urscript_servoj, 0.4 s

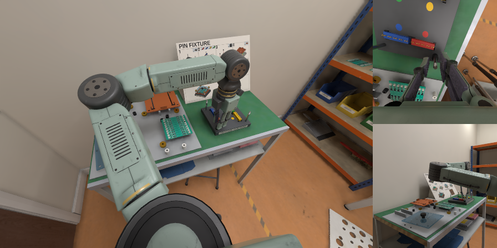R joints -27 103 80 113 74 94 -18, 601 -229 70, 0 0 -100, -94 -35 0, 25. Torso joints 556. Base. Camera 233 -15 504, 66 -13 -74, -19 -98 0
servoj([-0.4745, 1.8013, 1.3962, 1.9759, 1.2923, 1.6328, -0.3167])
rq_move(202)
set_torso([0.556])
set_base([0.000, 0.000, 0.0000])

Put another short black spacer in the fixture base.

servoj([-0.4961, 1.8803, 1.2779, 1.8940, 1.1821, 1.7304, -0.2533])
